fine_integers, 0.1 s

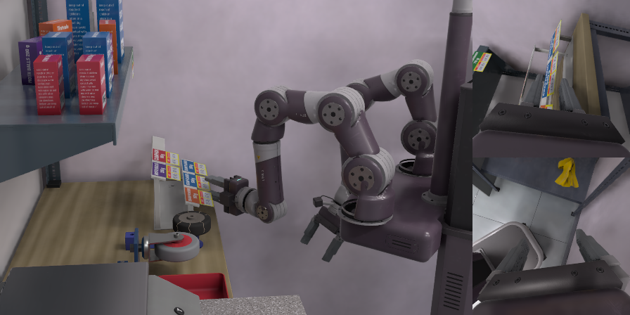R 309 -67 653, 31 41 -86, 91 -39 14, 94. L 525 178 883, 98 -17 0, 0 1 -100, 34. Base. Camera -482 1559 1542, 53 -79 -32, -83 -56 1
30917,-6664,65347,-23714,-16325,-7492,9400,52522,17783,88251,-11213,13410,-13303,3400,0,0,0

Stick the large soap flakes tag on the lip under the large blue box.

30919,-6665,65347,-23713,-16324,-7491,9400,52561,17761,88286,-11217,13375,-13329,3400,-13,-5,-1
